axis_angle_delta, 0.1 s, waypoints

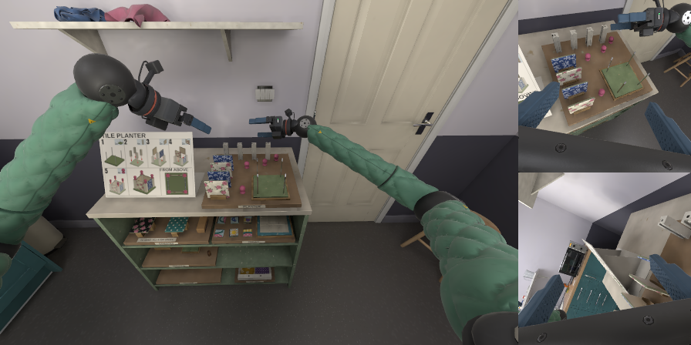R 887 -151 288, 44 88 -15, 51 -39 -76, 110. L 676 76 410, 53 -53 -66, -69 -72 2, 110. Base. Camera 149 -18 622, 78 -15 -61, -19 -98 0

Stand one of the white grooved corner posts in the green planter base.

right position: 2.2 5.2 -5.8; rotation: -0.93 0.38 0.01 18.8
left position: 0.0 0.0 0.1; rotation: -0.77 -0.60 -0.22 0.1
base: 0.0 0.0 0.0
